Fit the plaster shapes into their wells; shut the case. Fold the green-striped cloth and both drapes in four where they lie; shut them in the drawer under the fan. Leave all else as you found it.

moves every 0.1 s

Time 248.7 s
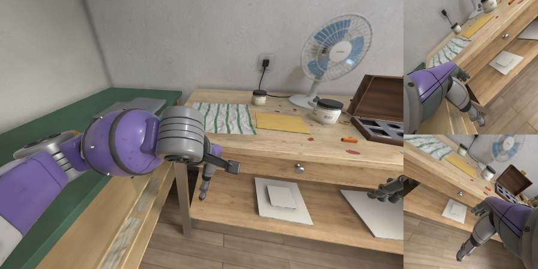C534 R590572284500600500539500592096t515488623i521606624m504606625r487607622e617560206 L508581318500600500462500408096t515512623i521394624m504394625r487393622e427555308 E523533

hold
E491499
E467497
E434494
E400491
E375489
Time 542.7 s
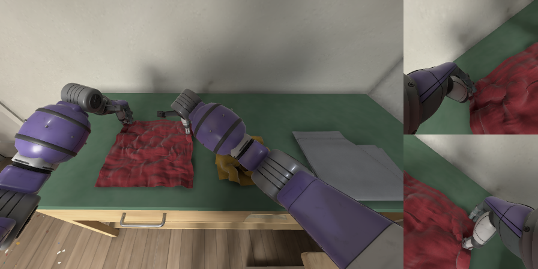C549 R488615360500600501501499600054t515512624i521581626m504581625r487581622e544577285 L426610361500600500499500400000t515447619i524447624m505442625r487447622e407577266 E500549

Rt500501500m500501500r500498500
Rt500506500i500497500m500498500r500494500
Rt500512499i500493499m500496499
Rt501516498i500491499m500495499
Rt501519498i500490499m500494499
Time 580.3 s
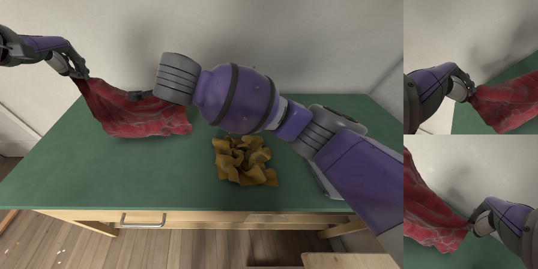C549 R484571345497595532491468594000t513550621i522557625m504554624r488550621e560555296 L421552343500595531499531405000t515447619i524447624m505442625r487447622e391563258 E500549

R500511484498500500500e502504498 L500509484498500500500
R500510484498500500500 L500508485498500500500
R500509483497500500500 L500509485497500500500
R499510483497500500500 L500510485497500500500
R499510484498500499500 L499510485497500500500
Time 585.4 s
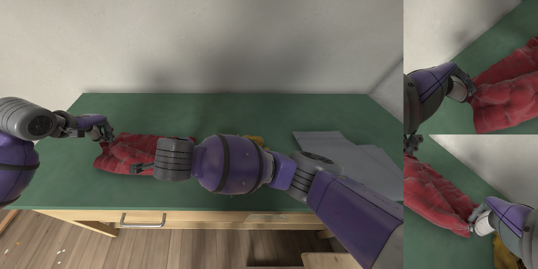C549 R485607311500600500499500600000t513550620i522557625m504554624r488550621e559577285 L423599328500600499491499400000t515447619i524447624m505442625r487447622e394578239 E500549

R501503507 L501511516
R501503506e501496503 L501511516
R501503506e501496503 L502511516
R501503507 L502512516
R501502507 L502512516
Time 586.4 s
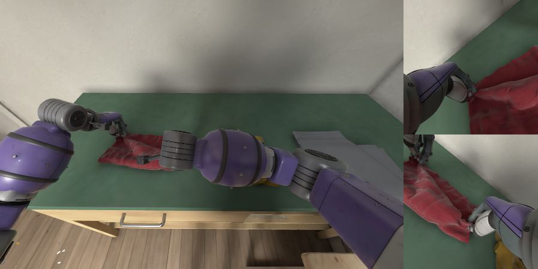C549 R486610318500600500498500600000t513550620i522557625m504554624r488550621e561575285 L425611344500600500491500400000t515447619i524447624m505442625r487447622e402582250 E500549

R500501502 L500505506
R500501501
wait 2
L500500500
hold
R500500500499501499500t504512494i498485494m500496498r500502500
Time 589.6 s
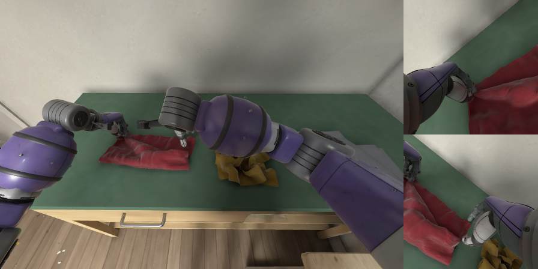C549 R487595329501600499495501600039t515520625i521574625m504574626r488574622e560566291 L425612345500600500491500400000t515447619i524447624m505442625r487447622e403582251 E500549

R490502503500489500500t500507499m500498499
R487502503500487500500t500503500m500498500
R486502504500485501500t500505499i500497499m500498499r500498500
R486503504500484501500t501511497i499493498m500496499r500496500
R487503504501485501500t500502500i500496500m500496500
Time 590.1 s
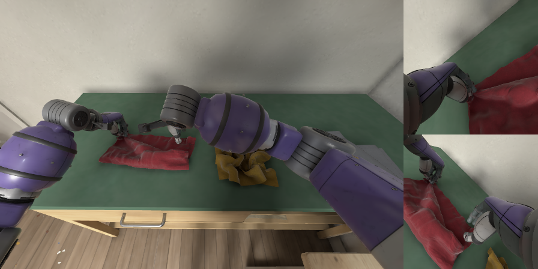C549 R480597331500600500470501595023t515530623i521567624m504569624r488569621e560565292 L425612345500600500491500400000t515447619i524447624m505442625r487447622e403582251 E500549

R486502504500485501500t500504499i500498500m500499500r500496500
R486502504500484500500t500495502i500502501m500500501r500498500
R486503504500484500500t500501501i500497500m500496500r500496500e498494504
R486503504500485501500
R486502505500485501500t500504500i500496500m500495500r500495500
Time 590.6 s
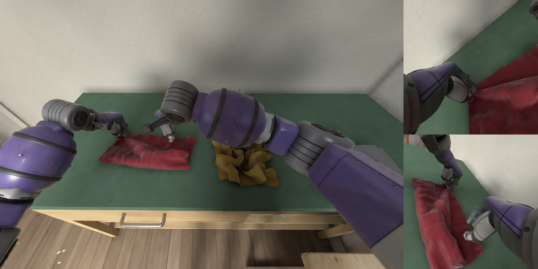C549 R473598333500600500445500583020t515530624i521564625m504565625r488564621e559563293 L425611345500600500491500400000t515447619i524447624m505442625r487447622e403582251 E500549

R486502504500485501500t500503500i500497500m500496500r500497500
R486503503500485500500t500505499m500499500r500497500
R487505502501484500500t501515496i500493498m500496499r500498500
R488508502501485501500t500503500i500497500m500496500r500497500
R488511500500485501500t500502500i500499500m500499500r500498500
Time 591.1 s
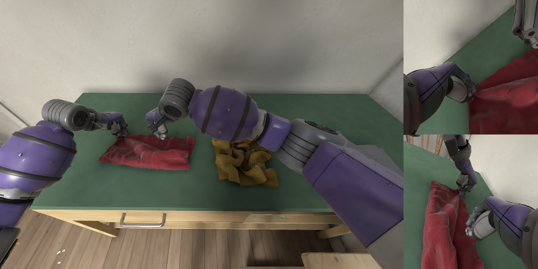C549 R466601335500600500424500565005t516539623i521559624m504560625r488560622e555562294 L424611345500600500491500400000t515447619i524447624m505442625r487447622e403582251 E500549

R488512498500485500500t500506498i500496499m500497499r500498500
R488512498500484500500t499498501i500498501m500498500
R489512498500485500500t500503499i500499500m500498500r500498500
R491513496500488500500t499494502i500503501m500500501r500499500
R493515494500492500500t500501500i500499500
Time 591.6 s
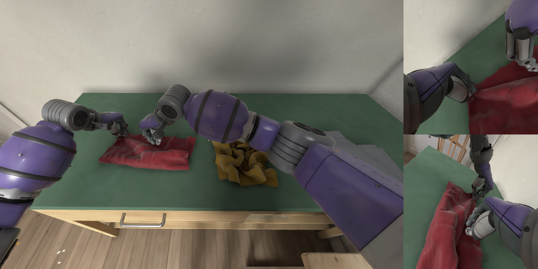C549 R460608333500600500410500543004t515539623i521558625m504558625r488557622e551563294 L425611345500600500491500400000t515447619i524447624m505442625r487447622e403582251 E500549

R495514492500496500500t501510497i500493498m500497499e498504498
R497511492t500499501i500501500m500499500
R499507493t501506498i500497499m500497499
R500505494t500493502i500502501m500500501
hold
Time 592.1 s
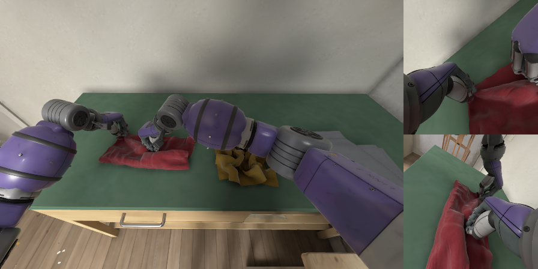C549 R459612330500600500409500541000t515541623i521556625m504556625r488557622e550565293 L425611345500600500491500400000t515447619i524447624m505442625r487447622e403582251 E500549

R500501499
hold
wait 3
R500501500
R500502500
hold
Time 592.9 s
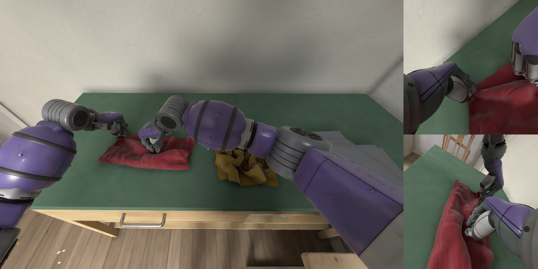C549 R459613330500600500409500542005t515537624i521557625m504557625r488557622e550566292 L425611345500600500491500400000t515447619i524447624m505442625r487447622e403582251 E500549

R499502500
hold
R500502500
hold
R501502500
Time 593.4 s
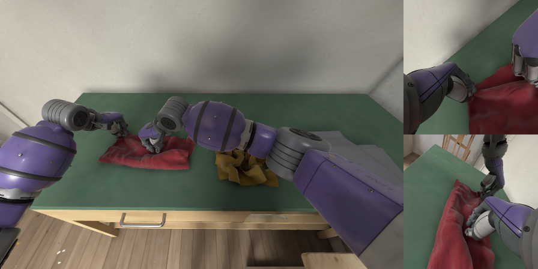C549 R459613330500600500409500542005t515537624i521557625m504557625r488557622e550566292 L425611345500600500491500400000t515447619i524447624m505442625r487447622e403582251 E500549

R500502500
R500502501
R500502503
R501502505
R501502507
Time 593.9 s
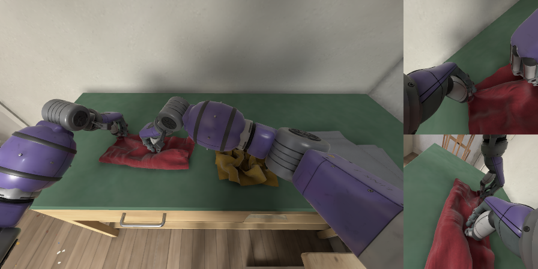C549 R459614331500600500409500541004t515537624i521556625m504556625r488557622e550566292 L425611345500600500491500400000t515447619i524447624m505442625r487447622e403582251 E500549

R501501508
R501501509
R501501509i500502501
R502501510m500501500
R502501511
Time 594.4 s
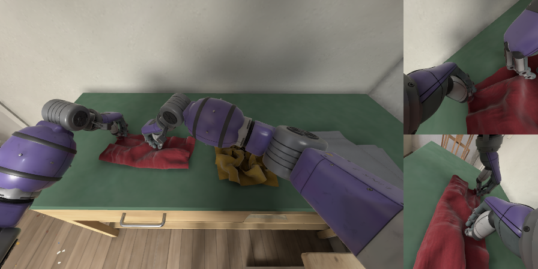C549 R460614336500600500409500542005t516537624i521557625m504557625r488557622e548565293 L425611345500600500491500400000t515447619i524447624m505442625r487447622e403582251 E500549

R501501511t499500500
R501501510
R501501510m500499500
R501501510
R501501510
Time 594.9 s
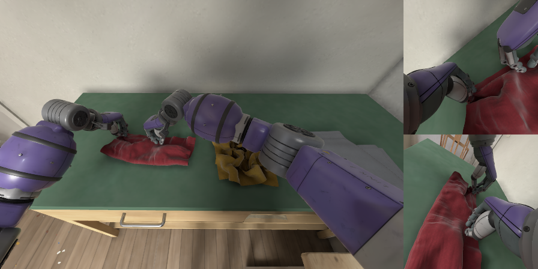C549 R460614341500600500409500541005t515537624i521556625m504557625r488557622e546564293 L425611345500600500491500400000t515447619i524447624m505442625r487447622e403582251 E500549

R502501510
R502501510
R501501508i500502501
R501502508t499500501
R501502507
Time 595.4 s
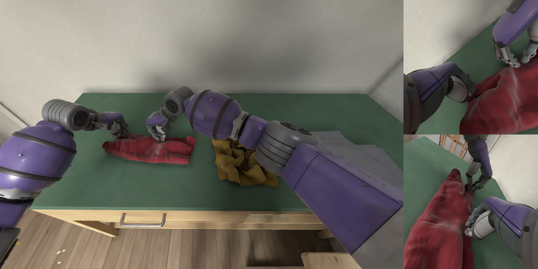C549 R461614345500600500409500541004t515537625i521556626m504556625r488557622e544563294 L425611345500600500491500400000t515447619i524447624m505442625r487447622e403582252 E500549

R501502507500500500500
R501502505
Rt499499500i499502500
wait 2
R500501501r500499500
R500498501t498497500i500503501m500501500r500501500 Lt503488494i497511495m500507497r500499500
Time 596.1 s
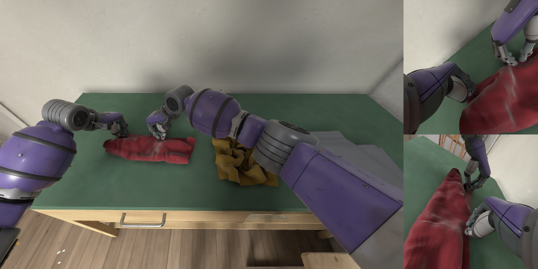C549 R461614347500600500409500541004t515537625i520557625m504556625r488557622e543562294 L425611345500600500491500400000t515447619i524447624m505442625r487447622e403582251 E500549

R501494502t498496499i501504500m500502500r500502500 Lt502501500i497504498m500503498r500496500
R502488502t499496499m500503500r500503500 L500500501t501515505i498496501m500499500r500493500
R503484501t501499500i501500500 L500500502t500518506i499495502m500498501
R505484500t501498500i500501500m500503500r500503500 L501500502t501524505i500492501m500493501r500493500
R507485500t501497500i500502500m500504500r500504500 L500499502t501511503i499496501m500497501r500497500
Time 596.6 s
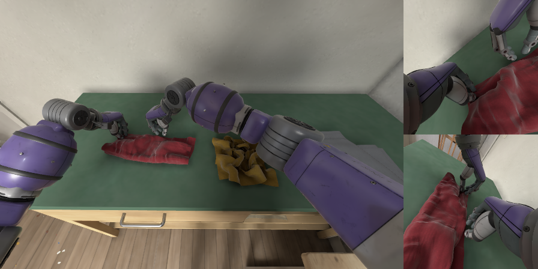C549 R463608347500600500409500541012t515534624i521560626m504560625r488560622e545560295 L425611346500600500491500400008t515464624i522442625m504440625r487440622e403582252 E500549

R508486501i500503500m500504500 L500498503t500509500i499493500m500494500r500494500
R509487500500499500500i500502500m500502500 L499496504t500501500i499498500m500498500r500498500
R512491499500497500500t500497500i500502500m500502500r500502500 L499493504t500505500i500493500m500494500r500494500
R515494499500496500500i500502500m500502500r500502500 L498489503t500501500i500498500m500499500r500498500
R516496499499496500500t500497500i500503500m500503500r500503500 L497487504t500505500i500495500m500495500r500495500
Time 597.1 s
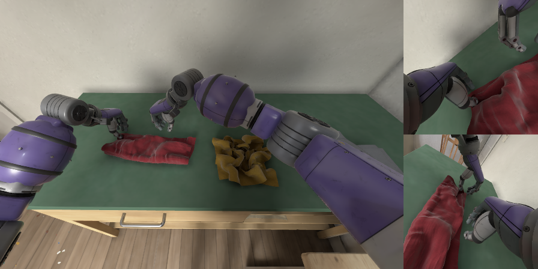C549 R468603347500600501408500538020t515529624i521564626m504564625r488565622e551558296 L424608347500600500491500400024t515472625i521434626m504434625r487433622e403581254 E500549

R516497498499495500500 L496485505500501500500t500503500m500497500
R517498499500495500500t500498500i500502500m500502500r500502500 L496485506500507500500
R517498499500495500500t500497500i500502500m500502500r500502500 L497487506500513500500
R517498498500495500500i500502500m500502500r500502500 L497489505501516500500
R517498498500495500500i500502500m500502500r500502500 L497491504501517500500
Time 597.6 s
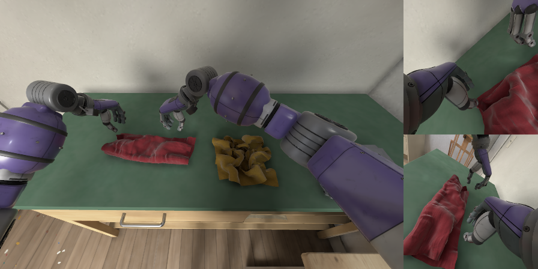C549 R477601346500600501405500530027t515526624i521567626m504567625r488568622e558559295 L422601350500600500476500403029t515475625i521431625m504431625r487430622e401577258 E500549

R517500498500494500500e514498499 L497493503500518500500
R517501499500494500500 L498495503500518500500
R516503499500494500500 L498497502500517500500
R516504499499494500500 L498498501500517500500
R515503499499494500500 L498499501500518500500
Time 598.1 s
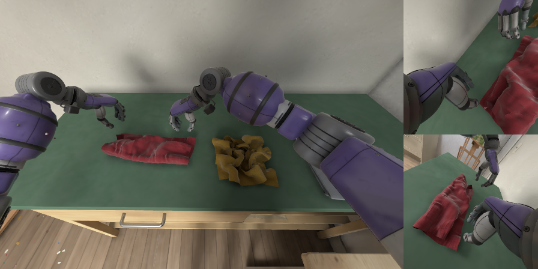C549 R486602345500600500402500519028t515525624i521569626m504569625r487569622e565559294 L421599351500600501446500416029t515475625i521431625m504431625r487430622e400572262 E500549

R512503499500495500500i500501500m500501500r500501500 L498500501500518500500
R509503499500496500500 L499500501500517500500
R507502499500497500500 L499500501500516500500
L500500501500510500500
L500500501500504500500
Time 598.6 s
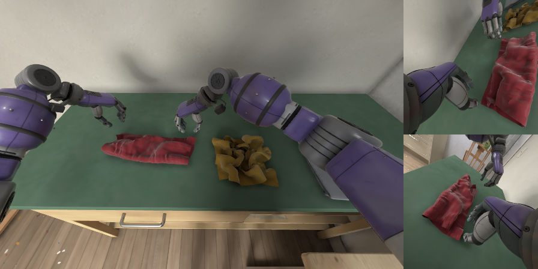C549 R490603345500600500401500513030t515525624i521569626m504570625r487570622e567559293 L421599352500600501425501434029t515475625i521431625m504431625r487430622e402569267 E500549

hold
R500500500
Rt500499501 Li500501500m500501500r500501500
R500501500500499500500 L501501499499503500500
R499502499t501498500i500501500m500501500r500501500 L502503498499506500500t500498500i500502500m500503500r500503500
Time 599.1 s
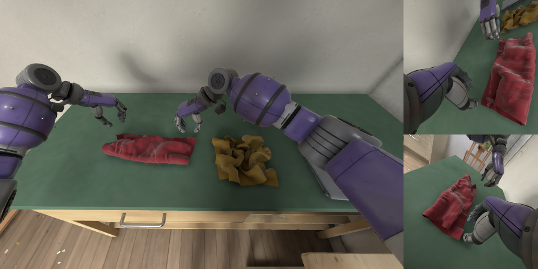C549 R490603345500600500401500512031t514524625i521570626m504570625r487570622e567559293 L421599352500600500422500437028t515475625i521432625m504431625r487431622e402568268 E500549

R498504498500498500500 L503504497500509500500t501494499i500502500m500501500
R497505498500497500500r500501500 L504504496500512500500t500497500i500502500m500502500
R497505498500497500500t500499500 L505503496500513500500t500495499i500503499r500502500
R498504499500497500500t500499500i500501500m500501500r500501500 L505504496500513500500t501489497i500507498m500504499r500503500
R498504499499497500500 L505505496500513500500t499500500i500501500m500501500
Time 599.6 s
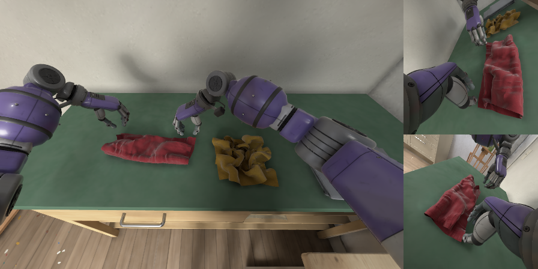C549 R489606344500600500400500507033t515523624i521571626m504571626r487572622e565560293 L423601349500600500410500456014t516466623i521438624m504435625r487435622e404568270 E500549

R498504499499497500500t500499500i500502500m500502500r500501500 L505505496500513500500t500494498i500503499m500502499r500504500
R498505499500497500500r500501500 L505504497500513500500t499505502i500498501m500501501
R499505499501497500500t500499500 L505505496499513500500t500500502i500502501m500504501r500504500
R499505499 L504505496499512500500t500501502
R498505499 L504506496500512500500t500496500i500504500m500505499r500503500
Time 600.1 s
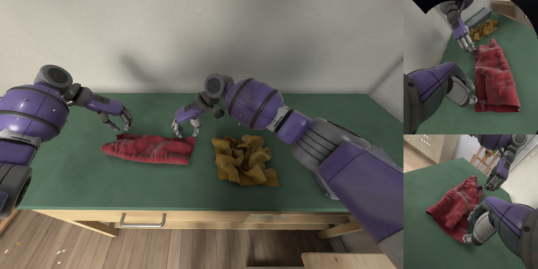C549 R488608343500600500400500503036t515522624i521573626m504573626r487573622e564561293 L426604347500600499403500477014t515467625i521438626m504439626r487440622e407566274 E500549

R498505499 L504507497500512500500t501494498m500503499
R499505499 L504508496500511500500t501487496i500507498m500504498r500502500
R499506499 L503509496500509500500t500499500i500501500m500499500
R499506499 L503509496500506500500t500495499i500503499m500501500
R499505499 L502509497500505500500t499505502i500499501m500500501
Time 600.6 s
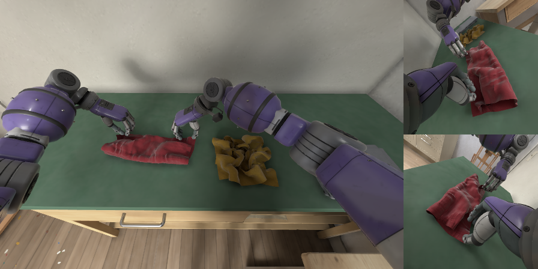C549 R488611343500600500400500503036t515522624i521573626m504573626r487573622e563563293 L427608346500600500400500494002t515460623i521443624m504441625r487442622e409566276 E500549

R500504500 L502509497500504501500t500497499i500502499m500501500
R500503500 L501507498500503501500t501488495i499507497m500504498
L501506499500502500500t501500500i499500500m500501500
Lt501496499i500502500m500502500
Lt500504502i501499501m500498501
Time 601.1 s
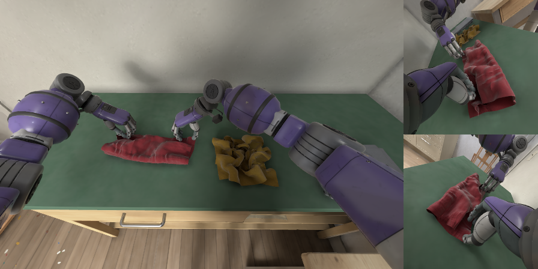C549 R488612343500600500400500503036t515522624i521573626m504573626r487573622e563563292 L428611345500600500400500498000t516457622i521445624m504444625r487442622e410567276 E500549

Lt500500501i500501500m500499500r500505500
Lt499507502i500498501m500499501r501500500
Lr500499500
R500502500 L500501500
R500503500 L500503500r500499500
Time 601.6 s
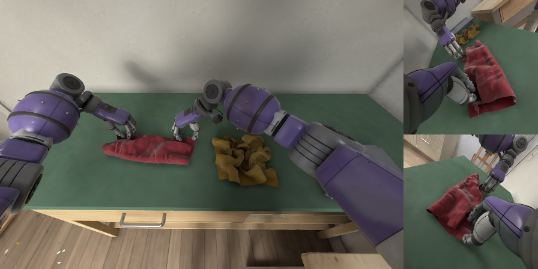C549 R488612343500600500400500503036t515522624i521573626m504573626r487573622e563563292 L428611345500600500400500498005t514463624i521443625m504443626r487442622e410567276 E500549

R499504500 L500504500
R499503500 L500503500
R499503500 L500503500
R500503500 L500503499
R500504500 L500503499
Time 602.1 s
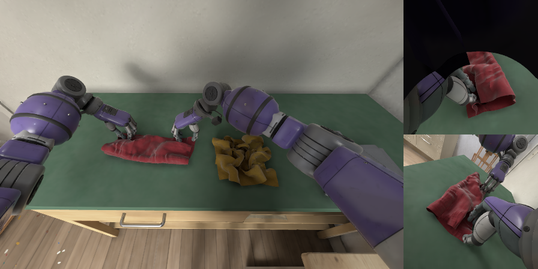C549 R487614343500600500400500503036t515522624i521573626m504573626r487573622e562564292 L428613345500600500400500498006t514464624i521443625m504443626r488442622e410568276 E500549

R500504500 L500503500
R500503500 L500503500
R500503500 L500503500
R500504500 L500503500
R500504500499500499500t500502500i500498500m500498500r500498500 L500504500
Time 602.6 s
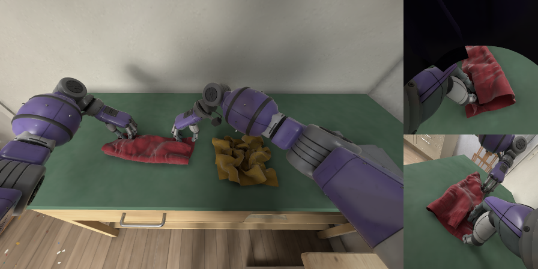C549 R487615343500600500400500503036t515521624i521572626m504572625r487573622e562565292 L428614345500600500400500498006t514464624i521443625m504443625r488442622e410568276 E500549

Rt500507499i500496499r500494500 Lt501500500
R500503500t501516497i499491498m500496499 L499504498
R500503500t502526493i499485497m501493498r500495500 L499504497t501499500
R499503500t503529489i499483495m501490497r500497500 L499503496
R499503500t502521491i500487496m500490497r500496500 L499503495
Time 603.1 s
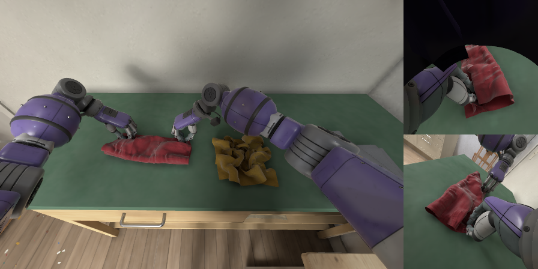C549 R487615343500600500400500503001t517545618i520558623m504564623r487566622e561564292 L428614344500600500400500498005t514463624i521443625m504443625r488442622e410569275 E500549

R499503500500500500500t501512495i500491497m500491498r500495500 L500503494
Rt501510497m500495500 L500503494i501499500
R498502500t501511496i500490497m500496500r500496500 L499503494m499500500
R498503500t501512496i500489497m500496500r500497500 L499503494t502501501
R497503500t501512495i499488496m500496499r500497500 L499503494i500499501
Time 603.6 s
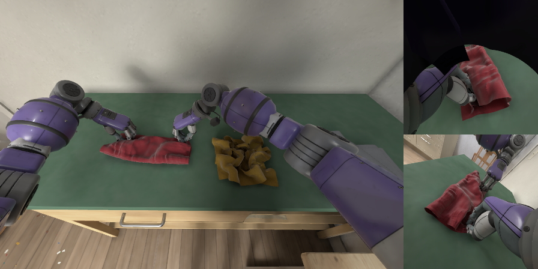C549 R486615343500600500400500503000t517546619i521558624m504558623r487559622e560565292 L428614341500600500400500498004t514463624i521443625m503443625r488442622e408570273 E500549

Ri499488496m500496499r500497500 L499504494m500499500
R497503500t501515494i499486495m500495499r500497500 L499504493
Rt502516493 L499504493t502501500
R497503500t502517492i499485494r500498500 L499504493
Rt502518492i499484494m500496499r500498500 L499503494i500498501m501500500
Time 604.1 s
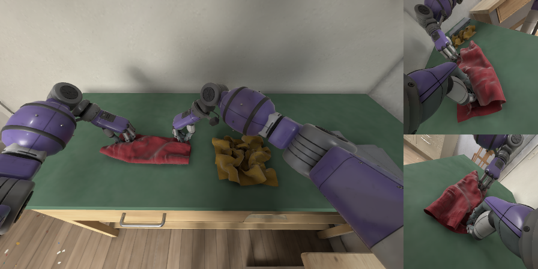C549 R485615343500600500400500503000t516546620i520557624m504555623r487556622e560564293 L428614338500600500400500498005t516463625i521444625m503443625r488442622e406571270 E500549

R497503500 L499503494
Rt502519491m501496498r500498500 L499503494i500497500
Ri499483493m501496498r500498500 L499504494
R498503499t503520490i499482493 L499504495
Rm500496499 L499503495
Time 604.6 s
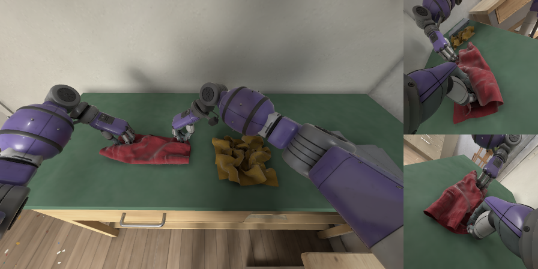C549 R485615343500600500400500503000t515546620i519557625m505552622r487553622e559564293 L428614336500600500400500498005t515463625i521442625m504443625r488442622e405573267 E500549

L499503495t501501500
Rr500499500 L499504495m500500501
R499503501i501481492m500497499 L499503496
Rt504521489r500499500 L500503496i501500501
hold
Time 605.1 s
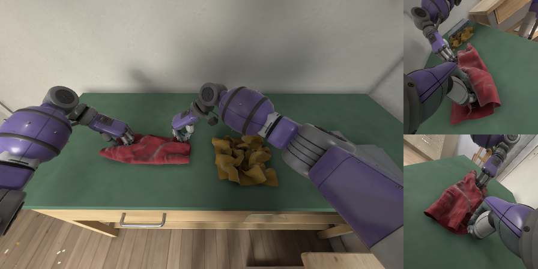C549 R485615343500600500400500503000t514546620i516557625m504550622r487552622e559564293 L428614334500600500400500498005t516464624i521443625m504444625r488442622e404573265 E500549

Rt505521490r500499500 Lm499498501
L499504499
hold
Rt505521489 Lm500497501
R500502501 L499501500t500500499i500498501
R500501501 L499498501499501500500t499502499i500497500m500496501r500499500
R500499501 L500494503t499502500i500497500m500496501
R500498501 L500491505t499503500i500497499m500497500r500497500
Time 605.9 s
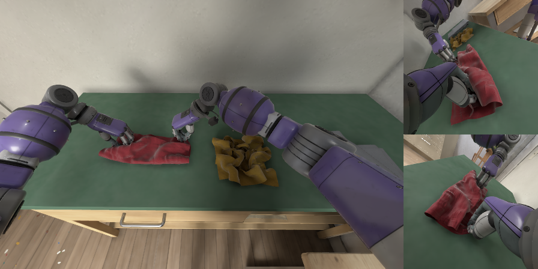C549 R485615343500600500400500503000t514546621i516558625m504550622r487551622e560564293 L428613334500600500400500499009t515465624i521441626m504440626r488442622e404573266 E500549

R500497501 L500492506t500502501r500497500
R499496500 L500493508t500503500i500498499m500498499r500496500
R499496500 L500494509t500504500i500497500m500497499r500496500
R500496501 L499495510500499501500t500503500m500498500
R500496501 L499496510t500505500i500495500m500496500r500495500
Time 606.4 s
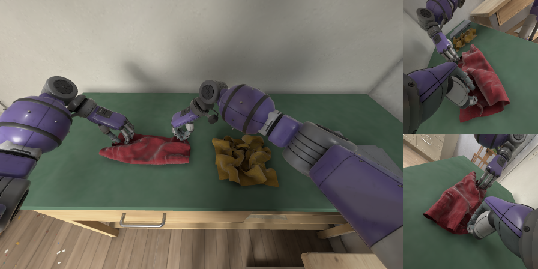C549 R485613343500600500400500503000t514546621i516558625m504550622r487551622e560563293 L427610338500600499400500498018t515470624i521437625m504437625r488436622e405570270 E500549

R500496500 L499496511500499500500t500503500r500497500
R500496500 L499497512500498500500t500506500i500494500m500494500r500494500
R500496500 L499498512t500502500i500498500m500497500r500498500
R500496500 L500498512500499500500t500506500i499494500m500494500r500494500
R500497500 L500499512500499500500t500503500i499498500m500498500r500498500
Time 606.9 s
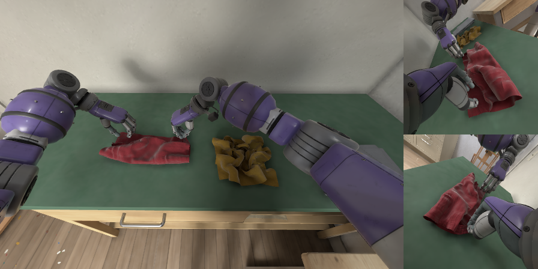C549 R485610343500600500400500503000t514546621i516558625m504550622r487551622e560563293 L427608344500600499400500496029t515475624i521431625m504431625r488430622e409567276 E500549

R500497500 L499498511t500507500i500494500m500494500r500494500
R500497500 L499498509500499500500t500503500i500498500m500498500r500498500
L500499507t500505500i500495500m500495500r500495500
R500499500 L500500505
L499500503
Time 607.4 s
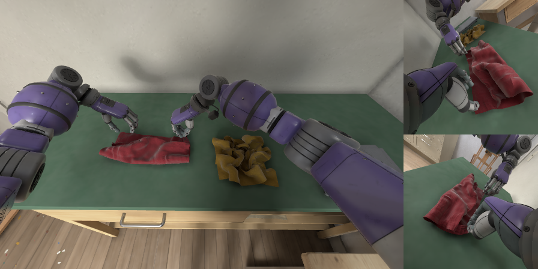C549 R485609343500600500400500503000t514546621i516558625m504550622r487551622e560562293 L427607349500600499400500495042t515482624i521425625m504424625r488424622e412563280 E500549

hold
L500500500
hold
hold
L500504499500499500500
L499507499
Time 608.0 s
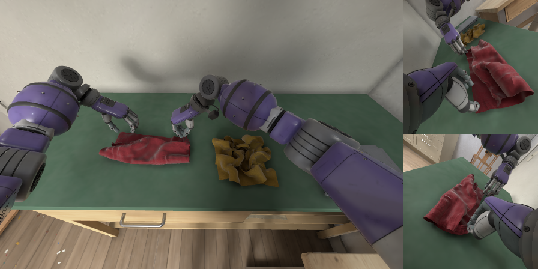C549 R485609343500600500400500503000t514546621i516558625m504550622r487551622e560562293 L427608349500600499400500494044t514483624i521424625m504423625r488423622e412563280 E500549

L499508498
L500508499501500500500
L500508499
L499508499501499500500
hold
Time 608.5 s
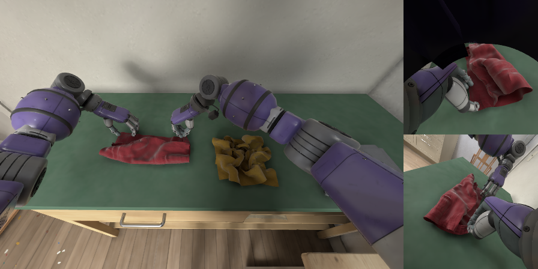C549 R485609343500600500400500503000t514546621i516558625m504550622r487551622e560562293 L426612348500600500400500493044t514483624i521424625m504423625r488423622e412565279 E500549

hold
L500500500
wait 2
L500501500
L500502500
L500503500
L500504500
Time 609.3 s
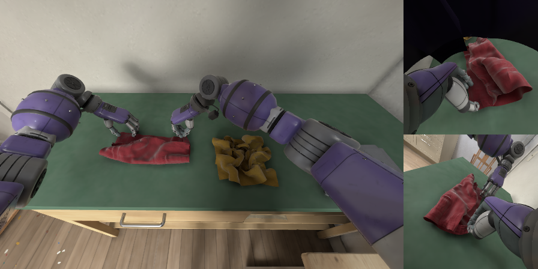C549 R485609343500600500400500503000t514546621i516558625m504550622r487551622e560562293 L426613348500600500400500493044t514483624i521424625m504423625r488423622e412566279 E500549

L500504500
L500503500
L500503500
L500503500
L500503500
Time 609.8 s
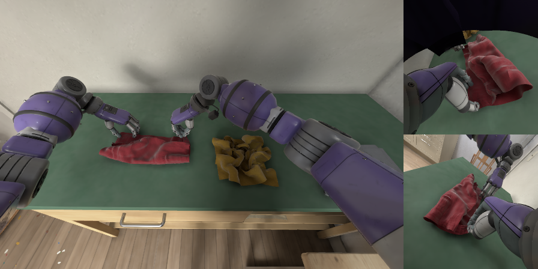C549 R485609343500600500400500503000t514546621i516558625m504550622r487551622e560562294 L426615348500600500400500493044t515483624i521424625m504423625r488423622e412566279 E500549

L500504500
hold
Lt501498500i500502500m500502500r500502500
L501503500t501491499i500504500r500506500
Lt502481497i500509499m500505499
L501503500t502471493i500515497m500508498
Lt502472491i500518496m501510498r500503500
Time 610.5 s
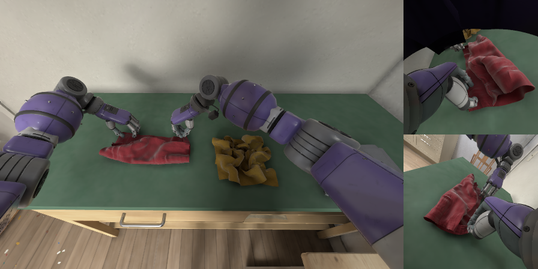C549 R485609343500600500400500503000t514546621i516558625m504550622r487551622e560562294 L427615349500600501400500493022t516466622i521429624m504428624r488429622e412566279 E500549

L500503499i499516496m501509498r500505500
L501502499t500495499i500508499m500506500r500506500
L501502500t498523509i500491504m500498503r500501500
L501502500t498521508i501492503m500497503r500500499
L501503500m500498503r500499500
